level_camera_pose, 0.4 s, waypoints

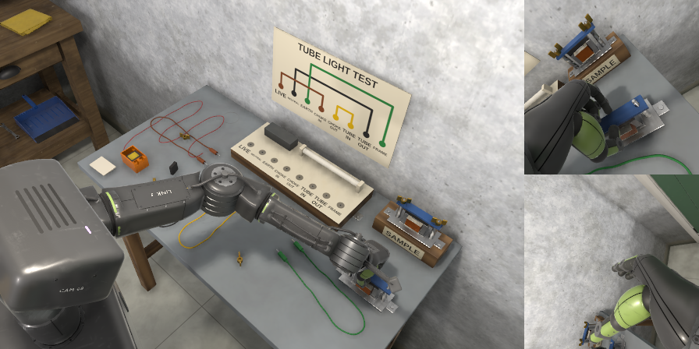R 277 673 106, 34 7 94, 87 35 -35, 96, tips 15 -12 123, 21 106 124, 4 106 125, -13 107 122, -28 104 102. L 268 990 546, 2 100 -4, -70 -1 -72, 11, tips 17 -29 107, 18 -64 108, 7 -45 63, -10 -43 56, -22 -42 51. Base. Camera 1048, 0 75 66, 100 -1 0
R569668277534507594587535465096t500500500i500500500m500500500r500500500l500500500 L567747386502600496430499428011t500500500i500500500m500500500r500500500l500500500 B500500500

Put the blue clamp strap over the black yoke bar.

L567747386502600496430499428028t499512500i499486499m500501507r500501504l501503503
